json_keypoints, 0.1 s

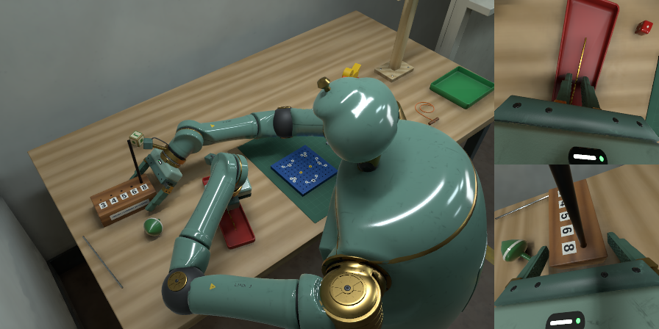R 715 -25 25, 50 61 -61, 77 -64 -1, 110. L 475 -56 18, 16 -21 -96, -79 -62 0, 18. Base. Camera 169 616 967, 23 -64 -73, -95 -32 -2
{"right": {"points": [654.6, -97.5, 98.3, 665.3, 17.3, 25.3, 764.9, -66.3, 24.4]}, "left": {"points": [456.0, -30.8, 134.0, 460.1, -67.8, 18.4, 490.3, -44.1, 18.2]}, "base": [0.0, 0.0, 0.000]}

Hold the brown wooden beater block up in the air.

{"right": {"points": [655.1, -97.8, 98.2, 665.8, 17.0, 25.2, 765.4, -66.6, 24.2]}, "left": {"points": [455.9, -31.0, 134.3, 459.8, -68.0, 18.7, 490.1, -44.3, 18.5]}, "base": [0.1, -0.1, 0.000]}
